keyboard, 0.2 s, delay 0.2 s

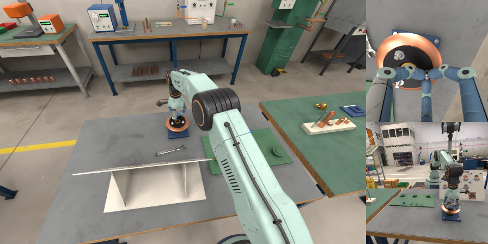R -37 604 616, 0 100 0, 19 0 98, 8, tips 0 -12 131, 10 6 132, -11 5 132. Base. Camera 1551, 0 73 69, 100 0 0

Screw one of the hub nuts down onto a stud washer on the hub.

> e25 x8
